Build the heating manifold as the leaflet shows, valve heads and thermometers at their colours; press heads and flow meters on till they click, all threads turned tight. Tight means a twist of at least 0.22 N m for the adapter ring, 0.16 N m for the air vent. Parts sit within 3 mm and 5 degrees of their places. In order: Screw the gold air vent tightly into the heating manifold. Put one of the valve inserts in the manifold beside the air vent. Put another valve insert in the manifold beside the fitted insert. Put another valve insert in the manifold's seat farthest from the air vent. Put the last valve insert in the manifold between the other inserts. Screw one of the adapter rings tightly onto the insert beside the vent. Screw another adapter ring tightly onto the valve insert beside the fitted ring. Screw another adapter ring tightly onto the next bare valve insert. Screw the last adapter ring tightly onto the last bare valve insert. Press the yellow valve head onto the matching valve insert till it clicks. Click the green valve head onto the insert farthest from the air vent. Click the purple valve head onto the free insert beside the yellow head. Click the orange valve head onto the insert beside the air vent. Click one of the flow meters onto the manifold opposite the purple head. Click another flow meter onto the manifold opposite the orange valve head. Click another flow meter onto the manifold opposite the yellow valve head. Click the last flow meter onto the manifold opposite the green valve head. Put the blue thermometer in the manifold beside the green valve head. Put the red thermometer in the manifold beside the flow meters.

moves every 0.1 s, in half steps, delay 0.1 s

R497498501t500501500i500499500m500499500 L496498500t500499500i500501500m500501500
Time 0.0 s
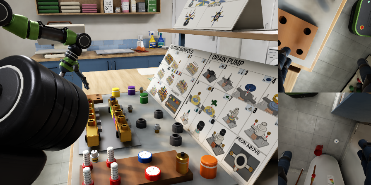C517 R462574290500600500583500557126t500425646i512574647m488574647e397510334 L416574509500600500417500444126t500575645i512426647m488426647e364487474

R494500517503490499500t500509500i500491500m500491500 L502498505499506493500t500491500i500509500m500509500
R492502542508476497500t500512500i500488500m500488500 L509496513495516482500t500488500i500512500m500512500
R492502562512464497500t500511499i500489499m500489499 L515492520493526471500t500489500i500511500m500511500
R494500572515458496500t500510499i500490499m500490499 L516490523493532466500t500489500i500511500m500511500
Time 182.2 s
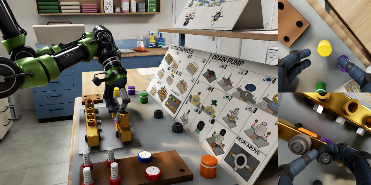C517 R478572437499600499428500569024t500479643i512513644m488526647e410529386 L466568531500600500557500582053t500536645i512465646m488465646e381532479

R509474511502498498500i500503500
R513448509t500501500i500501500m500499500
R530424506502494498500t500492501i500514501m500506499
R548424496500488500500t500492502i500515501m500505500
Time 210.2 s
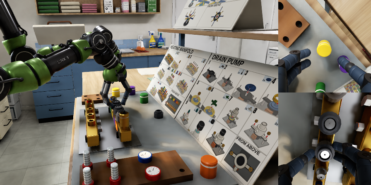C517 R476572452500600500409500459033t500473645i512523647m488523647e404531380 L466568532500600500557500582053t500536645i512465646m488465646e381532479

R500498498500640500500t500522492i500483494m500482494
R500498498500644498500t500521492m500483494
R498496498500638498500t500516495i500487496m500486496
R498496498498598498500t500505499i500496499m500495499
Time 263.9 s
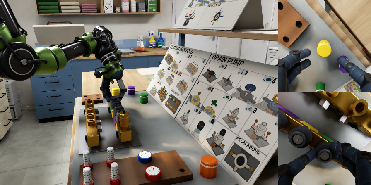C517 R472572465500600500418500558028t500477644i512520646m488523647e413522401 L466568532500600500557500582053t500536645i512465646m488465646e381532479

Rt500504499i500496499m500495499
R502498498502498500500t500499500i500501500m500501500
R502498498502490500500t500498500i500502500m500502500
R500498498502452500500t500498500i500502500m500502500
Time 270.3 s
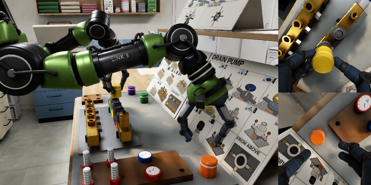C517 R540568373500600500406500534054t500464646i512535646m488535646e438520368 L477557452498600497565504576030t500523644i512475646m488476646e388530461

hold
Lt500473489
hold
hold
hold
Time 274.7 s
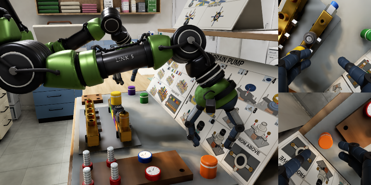C517 R542568371500600500406500533054t500464646i512535646m488535646e439520367 L486555472498600498570503572053t500535645i512465646m488466646e394528465

L551542610502508496500
L553542611502508496500
L551542608502508496500
L550540604502508496500
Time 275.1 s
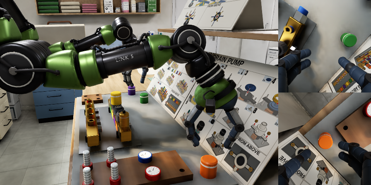C517 R542568371500600500406500533054t500464646i512535646m488535646e439520367 L497563493499600499574502568053t500536645i512465646m488465646e400526473

L541532588502508496500
L531524567
L517514539
L507506517500502498500
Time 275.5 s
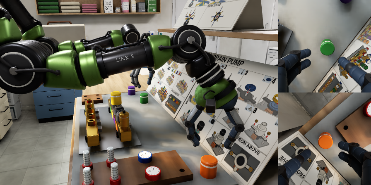C517 R542568371500600500406500533054t500464646i512535646m488535646e439520367 L503567505500600500576500565053t500536645i512465646m488465646e405523477

hold
hold
hold
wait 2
L498520500
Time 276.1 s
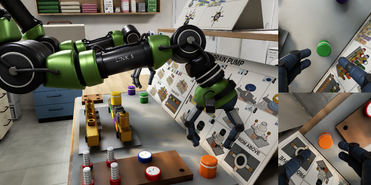C517 R542568371500600500406500533054t500464646i512535646m488535646e439520367 L504568506500600500576500565053t500536645i512465646m488465646e405523478

L496542500
L496562500
L498568500t500496500i500504500m500504500
L498560500m500505500
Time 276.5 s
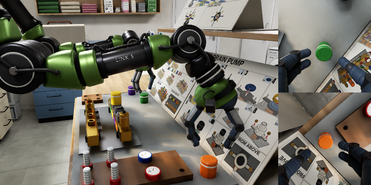C517 R542568371500600500406500533054t500464646i512535646m488535646e439520367 L503575506500600500576500565053t500536645i512465646m488465646e405523478

L498546500t500496500i500505500
L496526500t500496500i500504500m500505500
Lt500496500i500504500m500504500
Lt500496500i500504500m500505500
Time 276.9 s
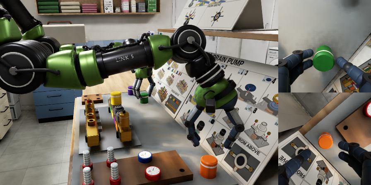C517 R542568371500600500406500533054t500464646i512535646m488535646e439520367 L503583506500600500576500565043t500531645i512471646m488471646e405523477

Lt500496500i500504500m500504500
Lt500496500i500504500m500504500
Lt500496500i500504500m500504500
Lt500501500i500504500m500499500
Lt500495499i500504499m500504499
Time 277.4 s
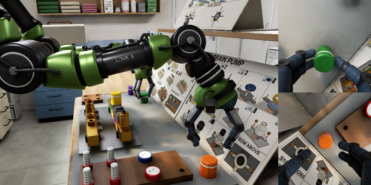C517 R542568371500600500406500533054t500464646i512535646m488535646e439520367 L503583506500600500576500565034t500527645i512475646m488475647e405523477

L498486500t500482494i500512496m500514496
L498464500t500473489i500519493m500521493
L487444485t500479492i500516495m500517495
L467434457i500517494m500518494
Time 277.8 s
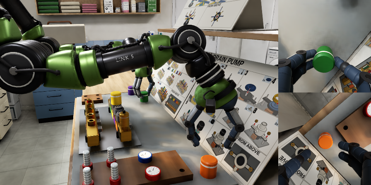C517 R542568371500600500406500533054t500464646i512535646m488535646e439520367 L503580506500600500576500565031t500524644i512476646m488476646e404523477

L445438431500500502500t500479492i500518494m500519494
L433444414t500476491i500520493m500521493
L429448408498500504500t500474489i500523492m500523492
L427452406t500472488i500524491m500525491
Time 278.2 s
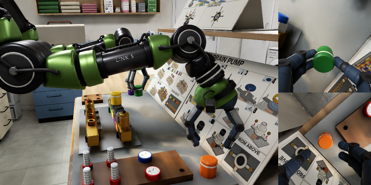C517 R542568371500600500406500533054t500464646i512535646m488535646e439520367 L495570495500600500576500565030t500524644i512476646m488476646e398527474

L427452408
L427454408498500504500
L429452408
L429454408
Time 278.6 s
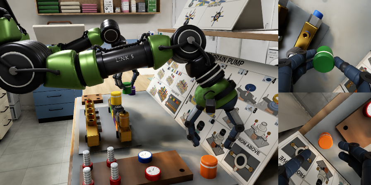C517 R542568371500600500406500533054t500464646i512535646m488535646e439520367 L483562479499600499576501565030t500524644i512477646m488477646e388531469

L438464421498500502500
L453484442
L471500466
hold
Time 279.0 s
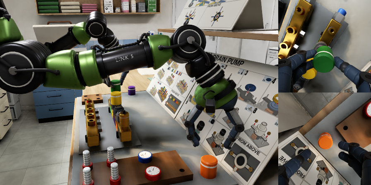C517 R542568371500600500406500533054t500464646i512535646m488535646e439520367 L474557467499600498576502565030t500524644i512477646m488477646e381532466

hold
L498500500498500502500
hold
L498498500
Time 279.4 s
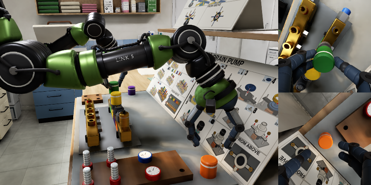C517 R542568371500600500406500533054t500464646i512535646m488535646e439520367 L473558466498600498576503565030t500524644i512477646m488477646e380532466

L498500500
L498510500500500498500
L498522500
L496530500
L496530502500500498500
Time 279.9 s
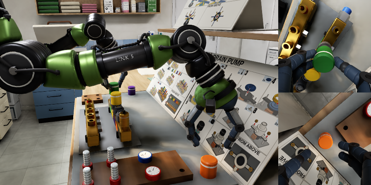C517 R542568371500600500406500533054t500464646i512535646m488535646e439520367 L473559465498600497576503564030t500524644i512477646m488477646e380533466

L496528502
L496528502
L498528500
L498528500
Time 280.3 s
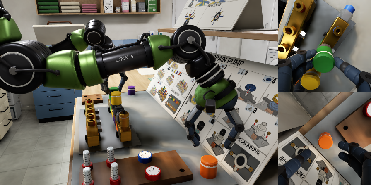C517 R542568371500600500406500533054t500464646i512535646m488535646e439520367 L473564466499600498576502564030t500524644i512477646m488476646e378533466

L498528500
L498524500
L498514500
L496504500
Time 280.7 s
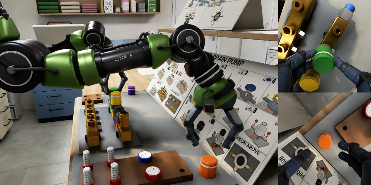C517 R541568371500600500406500533054t500464646i512535646m488535646e439519367 L473565466500600498576502565030t500523644i512477645m488476646e378533466

L496494500
L496488500
L496488500
hold
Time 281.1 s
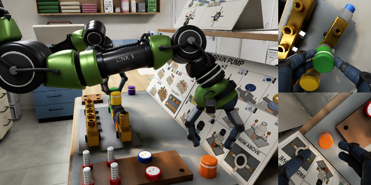C517 R542568371500600500406500533054t500464646i512535646m488535646e439520367 L473564466498600497576503564030t500524644i512477646m488476646e378533466

hold
hold
hold
L498490500t500471487m500524491
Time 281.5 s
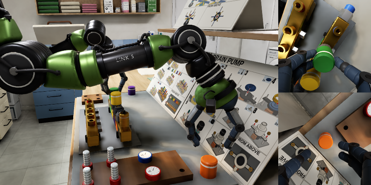C517 R542568371500600500406500533054t500464646i512535646m488535646e439520367 L473564466498600498576503564030t500524644i512477646m488477646e378533466

Lt500485495i500512497m500512497
L498492500t500501500i500501500m500501500
L498494500t500502500i500499500m500499500
L498496500t500502500i500498500m500498500
L498488500t500503499i500497499m500497499
L498466502t500505500i500495499m500494499
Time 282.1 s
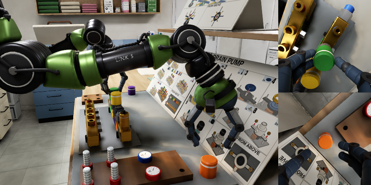C517 R541568371500600500406500533054t500464646i512535646m488535646e439520367 L473563465499600498576502564036t500527644i512474647m488474647e378533466

L501442514500498500500t500508501i500492500m500491500
L503426534500496500500t500506501
L509440565500494500500t500504501
L515472593500492500500i500498500
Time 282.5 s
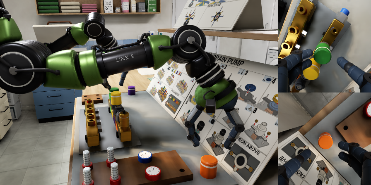C517 R542568371500600500406500533054t500464646i512535646m488535646e439520367 L473556467499600498576502565050t500534645i512468646m488467647e381532466

L517506614500490500500
L520524624502490500500i500499500
L522530626502490498500
L522532626502490498500
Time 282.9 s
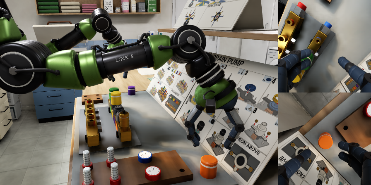C517 R542568371500600500406500533054t500464646i512535646m488535646e439520367 L476554484499600497572503569053t500536645i512466646m488465647e385531470

L520532624502490498500
L520532624502490498500
L520532624504490498500
L522530626504490498500
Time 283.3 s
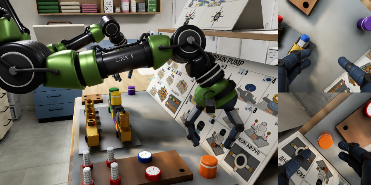C517 R542568371500600500406500533054t500464646i512535646m488535646e439520367 L481559506499600498568502573053t500536645i512466646m488465647e389530475

L522530624504490498500
L522530624502490498500
L517526610502490498500
L513520589
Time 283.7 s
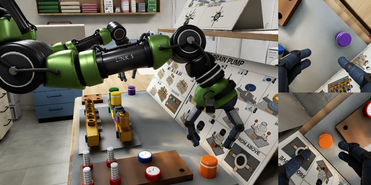C517 R542568371500600500406500533054t500464646i512535646m488535646e439520367 L485565527500600499564501577053t500536645i512466646m488465647e395527482

L507514559502496498500
L504506530
hold
hold
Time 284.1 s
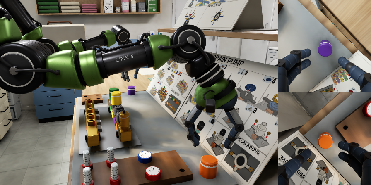C517 R542568371500600500406500533054t500464646i512535646m488535646e439520367 L487568539500600499561500579053t500536645i512466646m488465647e399524487

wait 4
L498498498
hold
hold
L498520498
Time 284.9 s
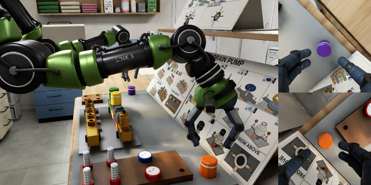C517 R542568371500600500406500533054t500464646i512535646m488535646e439520367 L487568539500600500561500579053t500536645i512466646m488465647e399524487

L498542500
L498564500
L498568500t500496500i500504500m500504500
L498560500t500495500i500505500m500505500
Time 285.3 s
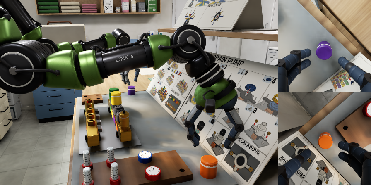C517 R542568371500600500406500533054t500464646i512535646m488535646e439520367 L487574539500600500561500579053t500536645i512466646m488465647e398525487

L498546498t500495500i500505500m500505500
L498526498t500495500i500505500m500505500
Lt500495500i500505500m500505500
L498502500t500495500i500505500m500506500
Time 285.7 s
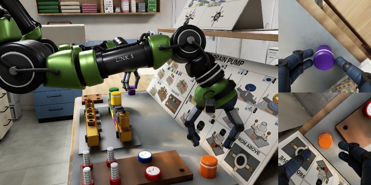C517 R542568371500600500406500533054t500464646i512535646m488535646e439520367 L487583539500600500561500579041t500529646i512471646m488471647e398525487

Lt500495500i500505500m500506500
Lt500498500i500505500m500506500
Li500501500m500501500
Lt500487496i500509498m500509497
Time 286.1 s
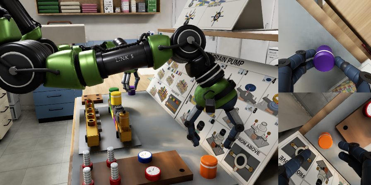C517 R542568371500600500406500533054t500464646i512535646m488535646e439520367 L487583539500600500561500579034t500527646i512475647m488476647e398525487

Lt500475490i500518494m500518493
L498484500t500468484i500524490m500524490
L498458500t500470486
L498422496i500526490m500526490
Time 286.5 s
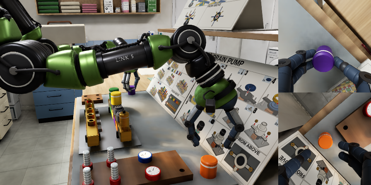C517 R542568371500600500406500533054t500464646i512535646m488535646e439520367 L487582539500600500561500579030t500523644i512475646m488476647e398525487

L497392490
L495384465
L494398431500502502500
L490426397498504502500
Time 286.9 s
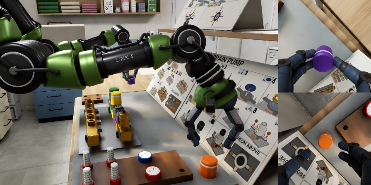C517 R542568371500600500406500533054t500464646i512535646m488535646e439520367 L487563535501600500561499579030t500523644i512475646m488476647e398525485

L490452375498504502500
L489468365498504502500
L487476361498504502500
L487478361498504502500
